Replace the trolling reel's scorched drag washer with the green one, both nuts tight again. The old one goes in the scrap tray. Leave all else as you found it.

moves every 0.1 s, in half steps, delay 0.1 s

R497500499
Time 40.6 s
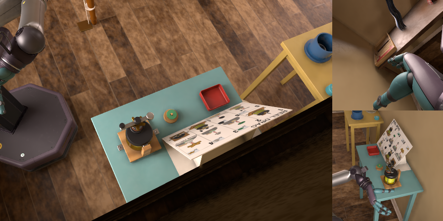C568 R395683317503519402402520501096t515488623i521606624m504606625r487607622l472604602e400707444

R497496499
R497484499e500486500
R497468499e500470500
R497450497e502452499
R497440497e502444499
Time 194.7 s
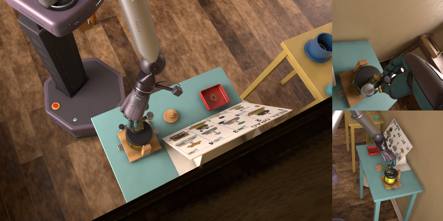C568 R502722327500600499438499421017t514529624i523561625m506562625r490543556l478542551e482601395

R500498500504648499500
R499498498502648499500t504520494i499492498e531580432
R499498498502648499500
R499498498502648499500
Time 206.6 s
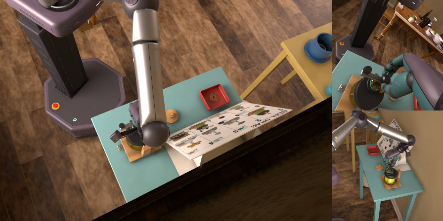C568 R501722327500600500473499596020t512528624i525561625m506565625r490543556l478542551e500641383

Ri500504500
hold
Rm500499500
hold
hold
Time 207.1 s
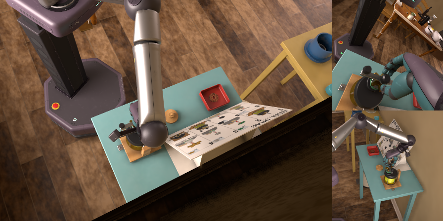C568 R502722327500600500474500597026t513525624i525565625m506568625r490543556l478542551e501641383

R498498501500454500500e515512522
R498496501500410500500
R501496502500372500500m500498499
R501494502499358503500
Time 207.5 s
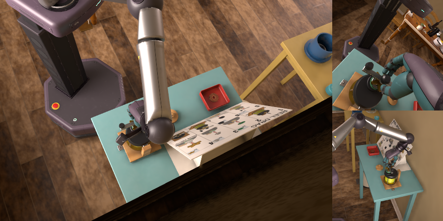C568 R502722327501600500441501581026t513525624i525565625m506567625r490543556l478542551e504642388

R501494502499354503500e543490614
R501496502499352503500
R501496502499350503500
R499496503499350503500
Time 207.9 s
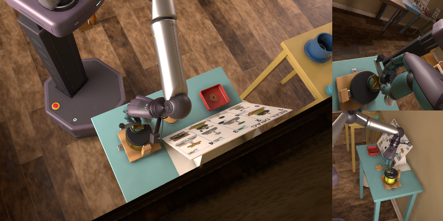C568 R502722327502600500401502514025t513525624i525565625m506566624r490543556l478542551e510639407

R499496503499350503500
R499498503499350503500
R497498503496350501500
R497498503496350501500
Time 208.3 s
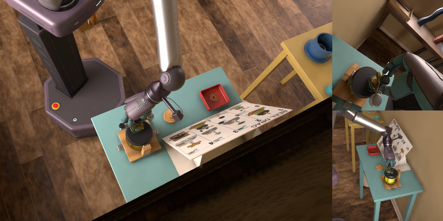C568 R502721327501600502422502438025t513525624i525565625m506566624r490543556l478542551e508627423

R495498504496350501500t501500500i500503500m500501501r500500503l500500502
R495500504498354501500t502500500i499503500m500502501r500497506l501498505
R495500504497366499500r500498504l500498503
R497496503497380497500r500498505l501498505
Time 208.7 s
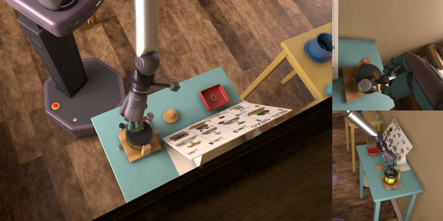C568 R501722327498600502489502401027t514525624i524568625m506567625r490541561l478540555e495607416

R499492503497392497500t501500500r500499505l500499504
R501490502496402495500l501499504e349434364
R503490501498410494500r500500502e351456374
R503492501499414496500r500500501e352476382
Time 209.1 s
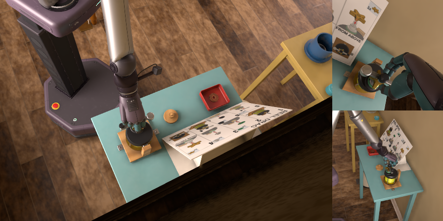C568 R501722328498600501544501410027t515525624i524568625m506568625r490540565l479539559e472595395

R501494502500422496500e356490391
R498492501500434496500
R498494501500446496500m501501500e380508420
R498496501501454497500
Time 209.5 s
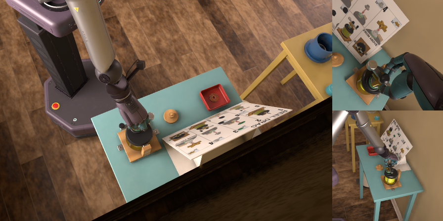C568 R501722328499600500575501434027t515525624i524568625m506568625r490540566l479539559e451594379

R499494496499458496500e415518448
R498494494499460496500e464510475
R499494498499462498500
R497498503500456500500
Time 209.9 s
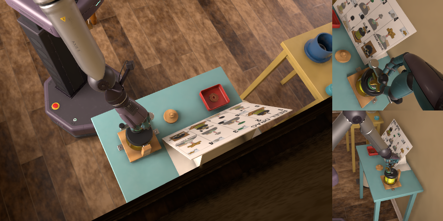C568 R502721327500600499588499452028t515525624i524568625m507569625r490540566l479539559e442596373

R497500503501428502500
R496498501501394502500
R493500503501370502500
R491502504501356504500
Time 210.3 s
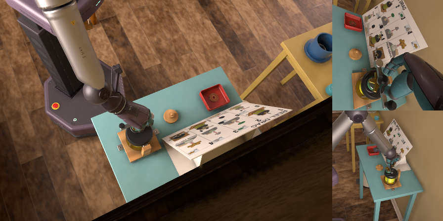C568 R502721327501600499600499499028t515525624i524568625m507569625r490540566l479539559e448599371

R490502502501352504500
R491500499501352502500
R493500498501352502500e587578470
R495500498501352502500e618580494
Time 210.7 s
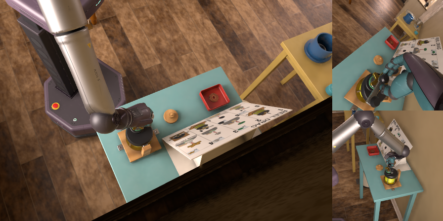C568 R501721327500600499570500571028t515525624i524568625m507569625r490540566l479539559e455610363

R498500501501352502500e644582521
R501498502501350502500e650582542
R503498501501350502500m499498500e650580563
R505498502501350502500m499497500e645574583
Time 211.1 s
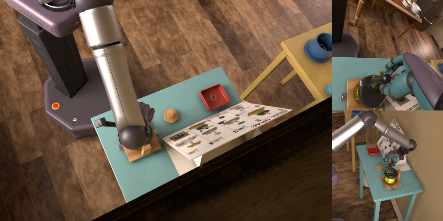C568 R501722327500600499497501600028t515525624i524568625m507570625r490540566l479539559e478622368

R505500502501352502500e637566603
R506500504501358502500t500504500i500495500m500499500e623556615
R505498502501394502500m501501500e590544598
R503498503501436502500t500504500i500495500
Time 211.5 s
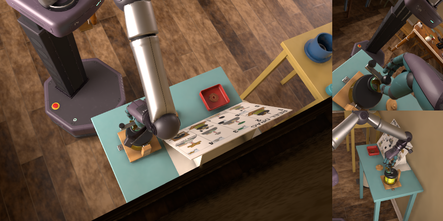C568 R501722327500600500429500570023t515528624i524565626m506568626r490540566l479539559e497631384

Rt500499500i500499500m500499500
R498498501500490500500t500504499i500498499m500496499
R498500501t501509497i499496498m500494498r500500497l500500498
Rt501509498l501500497
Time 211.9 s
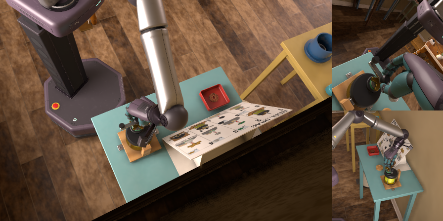C568 R502722327500600500421500561020t515529624i524563625m506566625r490540565l479539559e500632388

Rr500500497
Rt500509498i500495499m499496499r500500497l501501497
R498498501500508500500t501514496i499493498m499494498r500500497
R496498501500546500500t502523492i498488497m499489496l500500498
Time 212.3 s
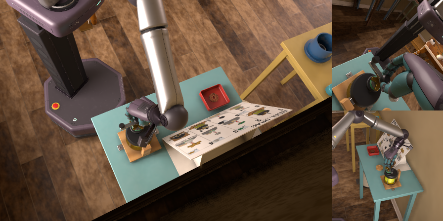C568 R502722327500600500421500561018t515530624i524562625m506565625r490540561l479540555e500632388

R496498501500590500500t503528489i498486495m500487495r500500497l500500498
R496498500499626498500t503529488i498485495m500486494l500500498
R496498500501644497500t504531486i498484494m500486494r500501498l500501498
R496498501501650497500t505535484i497483493m499483493r500501498
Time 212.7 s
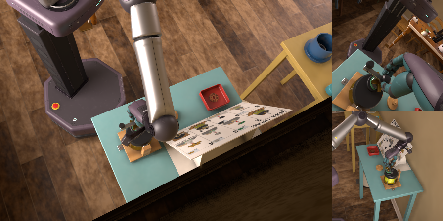C568 R501722327500600499466501594016t514531623i524561625m506565624r491540558l479540553e496633380

R496498501501652497500t506537482i496481493m499482492l500501499
R496498501501652497500r499501499l500501499
R499498503501654497500m499481491r499501499
R500498500501654497500
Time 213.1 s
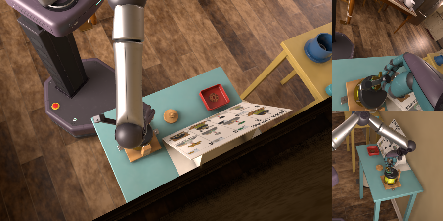C568 R501722328500600500547500588015t516532623i524561625m506565625r490541557l478541551e490626377

R500498500499654498500
R502498499499652498500t503534483i497482492m500482492r500502499l500501499
R501498497500652500500
R499498498500652500500t501533484m501484492
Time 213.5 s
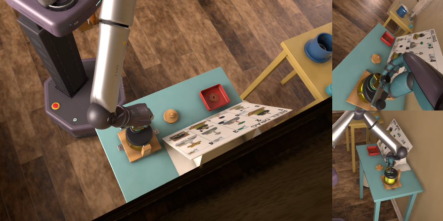C568 R502722328500600501597500525015t517532624i524561625m505564624r490543556l478542551e488616385

R499498498498654501500i497483493m500484493
R499498496498654501500e519454609
R497498497498654501500
R497498497498652501500t500534484i497485494m500486493
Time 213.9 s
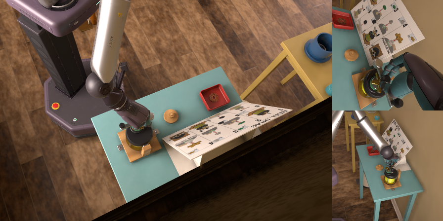C568 R502722328500600501583501445015t517531624i524560625m505563624r490543556l478542551e491608400

R495498498499650503500
R494500496498642501500
R493498494496632501500e440450479
R493496494496628501500t501535483i497484493m500484493e448468456
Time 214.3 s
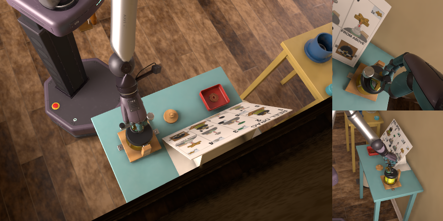C568 R503722328501600501520501402015t516532624i524559624m505564624r490543556l478542551e487601407

R493496494499634503500t502536482m500483493
R492496497501644502500
R491496499503650501500
R492498501504652500500t501537482i498487494m500486493
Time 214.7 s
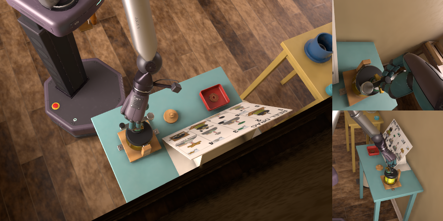C568 R503722327501600499447500415015t516530624i523558624m506563624r490543556l478542550e486602401

R492498501504652500500t501535484i498488495m500486494e537570440
R494498502504650500500e532578429
R492498501504650500500t503533485i497490496m498486494
R494498502504644500500t504532486m498486494
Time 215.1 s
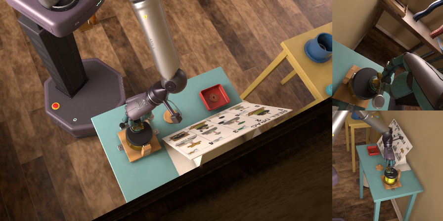C568 R502722326501600499401501483015t513531624i524558624m507564625r490543556l478542550e491613391

R494498502504630500500t504530487i497491497
R495498504504616500500t504531487
R497496503502606499500i498490496
R497498503502598499500
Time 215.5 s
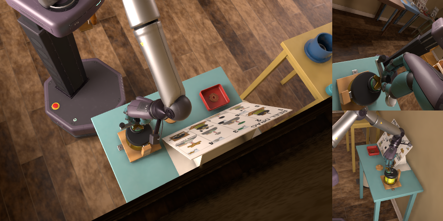C568 R501722326500600499413500549015t513531624i523559624m506564625r490543556l478542550e491623381

R497498503502590499500
R498498505502582499500t506532486i498489496m499485493e495528472
R500496504502562499500t508533486m499484493e510526492
Rt509534485i498489496m499483493
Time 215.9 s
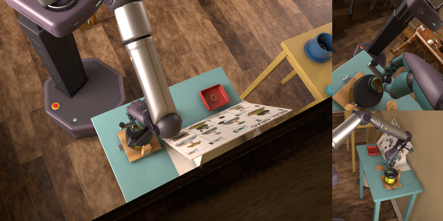C568 R501722326499600500444500583015t510531623i523557624m506565625r490543556l478542550e489627375

R504496505499516498500
Rt510533485
hold
Rt510531486i499491496
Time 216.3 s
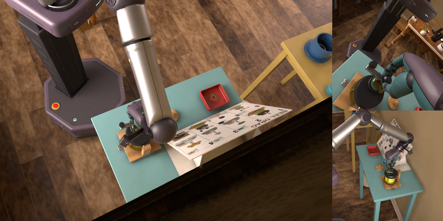C568 R501722326499600500450500587015t511532623i523557624m506565625r490543556l478542550e490628376

Rt509528489i499492497m500485494
R503496503499498498500t503513496i499496498m500493497
R503496503499496498500t499500500i499500500m499500500
R503496503499494498500t499497500i499502500m499502500
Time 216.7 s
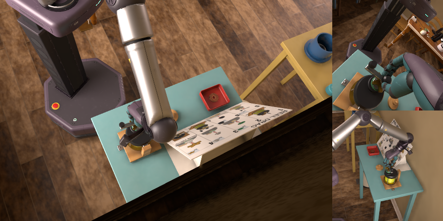C568 R501722327499600500450500586017t512531624i523558624m506566625r490543556l478542550e490628376

Rt499496500i499504500m499504500
Rt501494500i500508500m500506500r500499502l500499501
Rt503494500i500509500m501505500r500498506l501498505
Rt503497500i501509500m501500500r500499504l500498504
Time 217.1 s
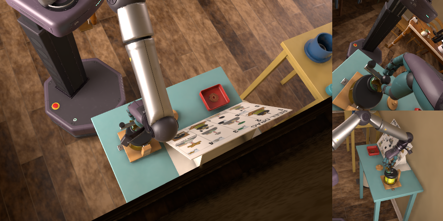C568 R502722327500600500448500585029t512525624i523566624m506572625r490542558l478541552e490628376

Rt502499501i501504501m501497500r500497504l501498506
Rt501501501i500500501m500497500r500498504
R496478501l501499504
R496448501t501498500i500501500m500503500
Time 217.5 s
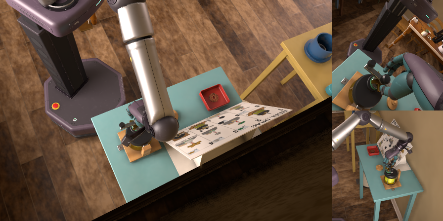C568 R502722327500600500448500585031t514524625i523570626m506569625r490539563l479539558e490627377

R491420510493500494500t501485500i500514500m500515500r500500502
R483408522481500486500
R466416544470500478500i500511500r500501501
R451434567463500472500r500501501
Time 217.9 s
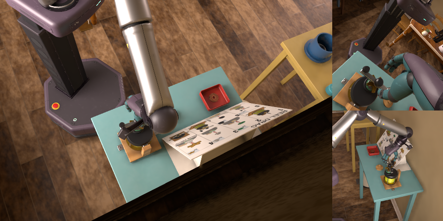C568 R500709329506599492448510585058t515510625i524583626m506584625r490539565l479539559e487614385

R438452583460500471500
R434464589460500471500
R436472583464500473500
R443478574469500476500
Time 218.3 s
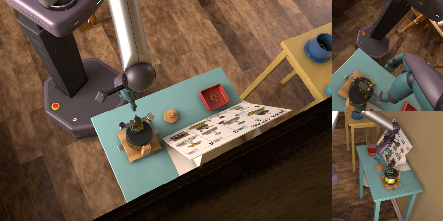C568 R491702341522593470452537579060t515509625i524584626m506584625r490540566l479539559e474592404

R459484553478500483500
R474490532
R488496513
hold
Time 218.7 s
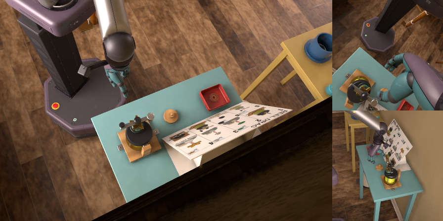C568 R487700347529588461455548575060t515509625i524584626m506584625r490540566l479539559e465585412

hold
hold
hold
hold
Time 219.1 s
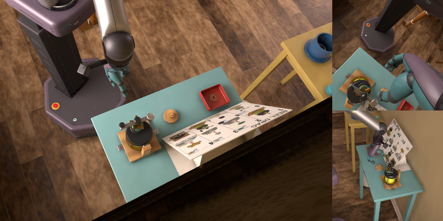C568 R487700347528588461455548575060t515509625i524584626m506584625r490540566l479539559e465585412

hold
hold
hold
hold
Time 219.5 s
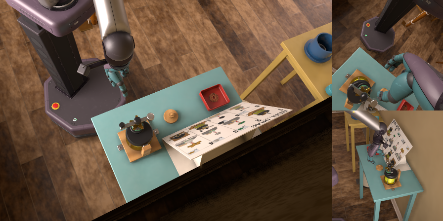C568 R487700347528588461455548575060t515509625i524584626m506584625r490540566l479539559e465585412

done
